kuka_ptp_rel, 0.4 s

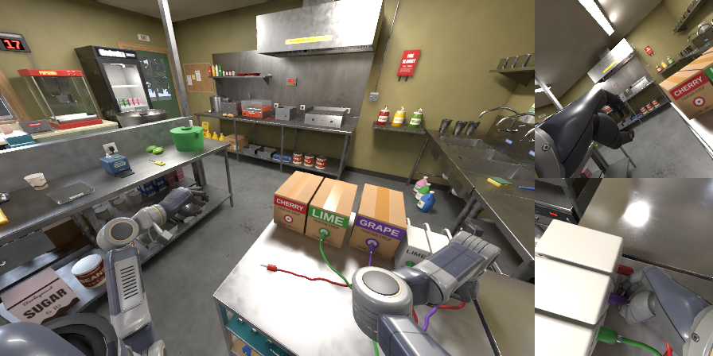R joints -17 73 82 63 -75 -67 74, 630 -379 69, 49 28 -83, -25 -86 -44, 11, tips 15 34 123, 25 60 126, 6 61 126, -10 43 55, -22 42 51. L joints 57 28 -8 108 64 -72 -37, 503 407 259, 70 -11 -70, -70 10 -71, 29, tips 15 -25 125, 24 -69 126, 7 -69 125, -10 -40 66, -22 -39 59. Torso joints 641. Base. Camera 115 29 639, 82 29 -49, 33 -94 0

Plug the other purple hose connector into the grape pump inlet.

R: PTP_REL {A1 -0.71, A2 -0.80, A3 0.82, A4 3.41, A5 1.69, A6 0.09, A7 -3.04}
R: GRIP(0.0)
L: PTP_REL {A1 0.13, A2 -0.11, A3 0.07, A4 0.41, A5 0.09, A6 -0.20, A7 0.13}
L: GRIP(29.5)
SET_base({forward 0.3, left 0.1, turn_left 0.11})
